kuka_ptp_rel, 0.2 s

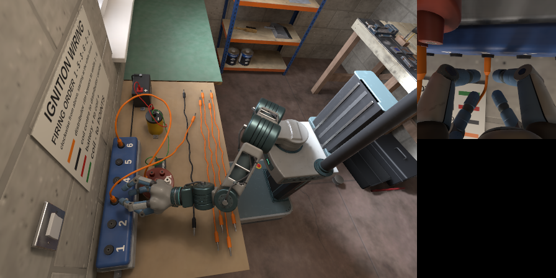R joints 8 -62 51 85 59 -4 -7, 775 231 986, 93 -19 -31, 35 68 64, 35, tips 0 -27 157, 27 0 158, 0 27 157, -31 0 157. Torso joints 573. Base. Camera 638 479 1715, -20 -53 -83, -98 15 14

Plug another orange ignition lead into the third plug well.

PTP_REL {A1 0.76, A2 -6.03, A3 -8.93, A4 9.09, A5 0.52, A6 6.71, A7 -2.92}
GRIP(33.8)
SET_ring({ring_x 2.8, ring_y 0.0, ring_z 0.5})
